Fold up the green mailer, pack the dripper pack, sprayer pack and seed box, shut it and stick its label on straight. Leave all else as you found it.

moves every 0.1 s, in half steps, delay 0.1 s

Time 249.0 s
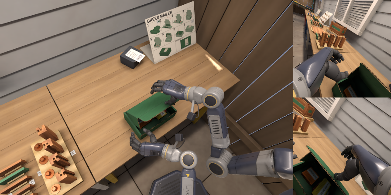C559 R524663350463591520420458542068t515505624i521588625m504588626r488588621l472590609e589682283 L502682313456543579589512543041t515481624i521425625m504425625r487425622l472423610e547692212

hold
R506502494t500498500 L501498497498502501500t500496500i500504500m500504500r500504500l500503500
R518520483501502502500 L492494498486516508500t500495500i500505500m500505500r500505500l500504500
R529540470502502504500 L485488497474532514500i500505500m500505500r500505500
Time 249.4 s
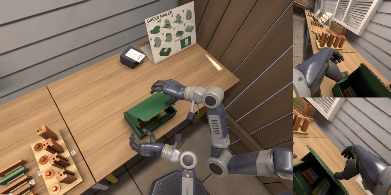C559 R525664349462590520420457543066t515507625i521588625m504588626r488588621l472590609e592684281 L502682313458544579590514541037t515479624i521427625m504427625r487427622l472424610e549691209

R534548463503502505500 L483486493469540519500t500496500i500505500m500505500r500505500l500504500
R535550465503502505500 L481484494468540520500t500497500i500505500m500505500r500505500l500504500
R528556469503502505500t499496500 L479484495468540520500t500497500i500505500m500505500r500505500l500504500
R522560474504500507500t499496499 L479484495468540520500t500497500i500505500m500505500r500505500l500505500
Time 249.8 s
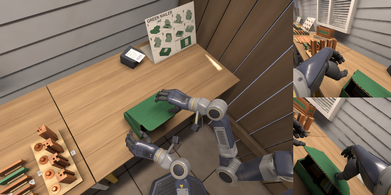C559 R532674342460589523423454543067t515506625i521588625m504588626r488588621l472590609e610692273 L498680312473558577594533508026t515474624i521434626m504433625r487433622l472429610e555687203

R520560478504500507500 L480486497468540520500t500496500i500506500m500505500r500505500l500505500
R519558481504500507500 L480484497468538520500t500496500i500506500m500505500r500505500l500506500
R514552483503500510500 L480484497468538520500t500496500i500506500m500505500r500505500l500506500
R511542487502500508500 L482486496467540518500t500496500i500506500m500505500r500505500l500506500
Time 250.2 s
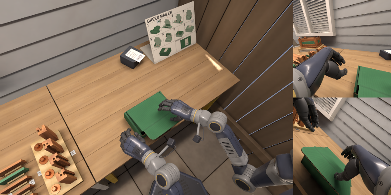C559 R536687338455586525425448542068t515505624i521588625m504588626r488588621l472590609e629695268 L493677311485573567585544471015t515470624i521441626m504440625r487439622l472436610e549690206

R507524492502500504500t500497500 L483486498467542518500t500496500i500506500m500505500r500505500l500506500
L485486506468542517500t500496500i500506500m500505500r500505500l500506500
L491496530467538516500t500496500m500505500r500505500l500506500
L498508558467536511500t500496500i500503499m500505500r500504500
